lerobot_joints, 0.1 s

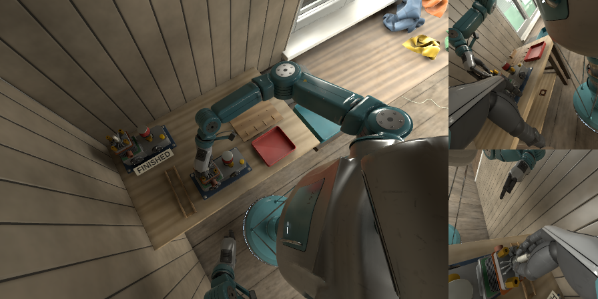R joints 78 28 -87 84 101 -57 -43, 474 -46 202, 0 -2 -100, -1 100 -2, 14, tips 16 32 123, 24 60 125, 6 62 124. L joints -5 22 1 138 56 -99 -39, 280 183 173, 0 0 -100, -34 94 0, 64, tips 15 7 124, 15 -100 125, 7 -44 75. Torso joints 406. Base. Camera 303 118 993, 16 -31 -94, -92 -39 -3
{"right_j1.pos": 77.9, "right_j2.pos": 28.2, "right_j3.pos": -86.5, "right_j4.pos": 83.6, "right_j5.pos": 100.5, "right_j6.pos": -56.6, "right_j7.pos": -43.1, "right_grip.pos": 14, "right_thumb_x.pos": 15.6, "right_thumb_y.pos": 32.4, "right_thumb_z.pos": 123.5, "right_index_x.pos": 23.7, "right_index_y.pos": 60.3, "right_index_z.pos": 124.8, "right_middle_x.pos": 6.4, "right_middle_y.pos": 61.7, "right_middle_z.pos": 124.5, "left_j1.pos": -5.3, "left_j2.pos": 22.3, "left_j3.pos": 0.7, "left_j4.pos": 138.4, "left_j5.pos": 55.5, "left_j6.pos": -98.9, "left_j7.pos": -38.9, "left_grip.pos": 67, "left_thumb_x.pos": 15.4, "left_thumb_y.pos": 7.3, "left_thumb_z.pos": 124.2, "left_index_x.pos": 14.8, "left_index_y.pos": -100.3, "left_index_z.pos": 124.9, "left_middle_x.pos": 6.6, "left_middle_y.pos": -43.6, "left_middle_z.pos": 74.5, "t1.pos": 405.9, "forward.pos": 0.0, "left.pos": 0.0, "turn_left.pos": 0.0}

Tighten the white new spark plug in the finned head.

{"right_j1.pos": 79.3, "right_j2.pos": 31.7, "right_j3.pos": -90.7, "right_j4.pos": 93.2, "right_j5.pos": 84.7, "right_j6.pos": -47.6, "right_j7.pos": -12.0, "right_grip.pos": 0, "right_thumb_x.pos": 18.1, "right_thumb_y.pos": 57.8, "right_thumb_z.pos": 113.1, "right_index_x.pos": 21.7, "right_index_y.pos": 49.7, "right_index_z.pos": 121.3, "right_middle_x.pos": 5.2, "right_middle_y.pos": 49.6, "right_middle_z.pos": 119.5, "left_j1.pos": -5.1, "left_j2.pos": 22.3, "left_j3.pos": 0.7, "left_j4.pos": 138.1, "left_j5.pos": 55.6, "left_j6.pos": -98.9, "left_j7.pos": -39.0, "left_grip.pos": 67, "left_thumb_x.pos": 15.4, "left_thumb_y.pos": 7.1, "left_thumb_z.pos": 124.3, "left_index_x.pos": 14.8, "left_index_y.pos": -101.0, "left_index_z.pos": 124.7, "left_middle_x.pos": 6.6, "left_middle_y.pos": -43.6, "left_middle_z.pos": 74.7, "t1.pos": 405.9, "forward.pos": 0.2, "left.pos": 0.1, "turn_left.pos": 0.0}
